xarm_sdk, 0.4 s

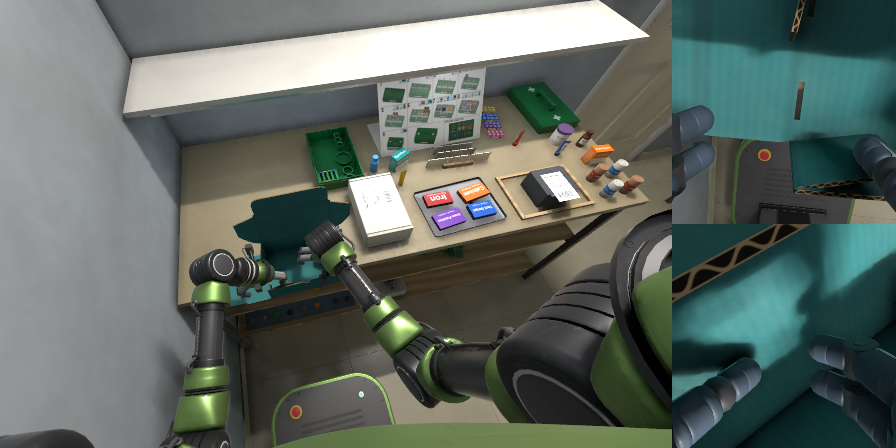R 515 -33 829, 35 43 -83, 19 84 52, 28, tips 0 -22 145, 12 22 146, -12 23 147. L 450 109 862, 13 0 -99, 4 -100 0, 81, tips 0 50 146, 12 -48 147, -12 -48 147. Base. Head -13 58. Camera 94 -15 1707, 51 -12 -85, -23 -97 0
right.set_servo_cartesian([514.9, -32.9, 829.3, 148.2, 12.0, 159.8])
right.set_gripper_position(185)
right.move_thumb(0.0, -22.1, 144.6)
right.move_index(11.5, 22.5, 146.4)
right.move_middle(-11.5, 22.6, 147.1)
left.set_servo_cartesian([449.8, 109.3, 862.0, 179.9, -7.3, 2.1])
left.set_gripper_position(547)
left.move_thumb(0.0, 50.3, 146.2)
left.move_index(11.5, -48.0, 146.5)
left.move_middle(-11.5, -47.9, 146.7)
base.move(0.0, 0.0, 0.0)
head.move(-13.2, 58.3)

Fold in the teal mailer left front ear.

right.set_servo_cartesian([513.6, -33.7, 815.7, 148.1, 11.5, 159.9])
right.set_gripper_position(374)
right.move_thumb(0.0, -50.2, 148.1)
right.move_index(11.5, 23.1, 146.9)
right.move_middle(-11.5, 22.2, 147.0)
left.set_servo_cartesian([447.3, 132.3, 908.9, 179.9, -20.0, 10.1])
left.set_gripper_position(548)
left.move_thumb(0.0, 50.4, 145.2)
left.move_index(11.5, -48.3, 146.5)
left.move_middle(-11.5, -47.8, 146.7)
